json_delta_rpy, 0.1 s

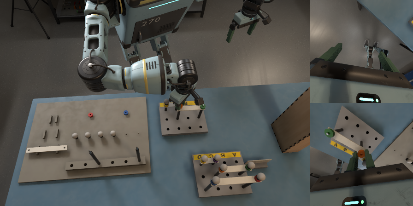R 503 -104 148, 0 0 -100, 41 -91 0, 21. L 332 300 229, 0 0 -100, 0 -100 0, 110. Base. Camera 881 -406 923, -47 23 -85, 44 90 0

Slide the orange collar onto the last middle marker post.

{"right": {"position": {"x": 0.4, "y": -0.1, "z": -2.7}, "grip": 0.00}}
